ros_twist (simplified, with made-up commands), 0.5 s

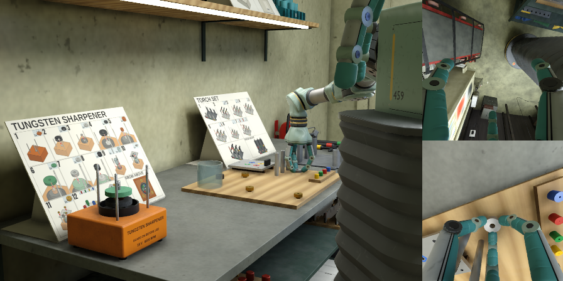R 18 -814 26, 0 0 -100, 2 100 0, 26, tips 0 -21 146, 18 10 146, -18 10 146. L 346 356 387, 0 0 -100, 0 -100 0, 142, tips 0 82 147, 71 -41 147, -71 -41 147. Base. Camera 604 796 397, -17 -97 -16, -99 17 0

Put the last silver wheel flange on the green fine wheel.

right_twist: {linear: {x: 0.000, y: 0.000, z: 0.036}, angular: {x: 0.00, y: 0.00, z: 0.00}}
right_gripper: {position: 0.011}
right_thumb: {thumb_x: 0.000, thumb_y: 0.000, thumb_z: 0.000}
right_index: {index_x: 0.000, index_y: 0.000, index_z: 0.000}
right_middle: {middle_x: 0.000, middle_y: 0.000, middle_z: 0.000}
left_twist: {linear: {x: 0.000, y: 0.000, z: 0.000}, angular: {x: 0.00, y: 0.00, z: 0.00}}
left_gripper: {position: 0.142}
left_thumb: {thumb_x: 0.000, thumb_y: 0.000, thumb_z: 0.000}
left_index: {index_x: 0.000, index_y: 0.000, index_z: 0.000}
left_middle: {middle_x: 0.000, middle_y: 0.000, middle_z: 0.000}
cmd_vel: {linear: {x: 0.000, y: 0.000}, angular: {z: 0.000}}
